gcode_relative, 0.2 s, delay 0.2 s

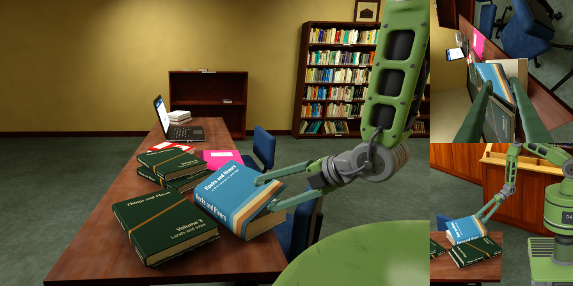R 13 -638 118, 42 -69 -59, -41 43 -80, 55. Camera 208 1 468, -6 -95 -30, -100 6 1

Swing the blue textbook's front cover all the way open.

G91 G1 X4.4 Y0.5 Z12.8 A-3.5 B5.8 C4.7 S54.7
